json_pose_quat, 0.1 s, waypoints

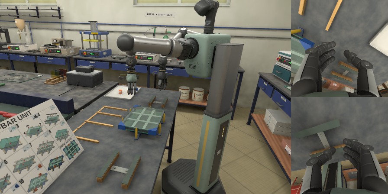R 390 68 970, -1 -1 -100, 39 -92 0, 19, tips 0 -19 145, 23 18 147, 0 18 147, -23 18 147. L 409 374 991, -1 1 -100, 88 -48 -1, 22, tips 0 21 145, 23 -19 147, 0 -19 146, -23 -18 146. Base. Camera -658 1143 1456, 71 -61 -36, -64 -77 3
{"right": {"position": [0.390, 0.068, 0.970], "rotation": [0.003, 0.980, 0.199, -0.006], "gripper": 0.019, "thumb": [0.000, -0.019, 0.145], "index": [0.023, 0.018, 0.147], "middle": [0.000, 0.018, 0.147], "ring": [-0.023, 0.018, 0.147]}, "left": {"position": [0.409, 0.374, 0.991], "rotation": [0.004, -0.859, -0.512, 0.001], "gripper": 0.022, "thumb": [0.000, 0.021, 0.145], "index": [0.023, -0.019, 0.147], "middle": [0.000, -0.019, 0.146], "ring": [-0.023, -0.018, 0.146]}, "base": [0.000, 0.000, 0.000]}

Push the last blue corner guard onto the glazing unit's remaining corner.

{"right": {"position": [0.390, 0.069, 0.969], "rotation": [0.004, 0.980, 0.199, -0.006], "gripper": 0.020, "ring": [-0.023, 0.019, 0.147]}, "left": {"position": [0.409, 0.375, 0.990], "rotation": [0.002, -0.861, -0.509, 0.001], "gripper": 0.021, "thumb": [0.000, 0.020, 0.144], "index": [0.023, -0.018, 0.146], "middle": [0.000, -0.019, 0.147], "ring": [-0.023, -0.019, 0.146]}, "base": [0.006, -0.027, -0.118]}
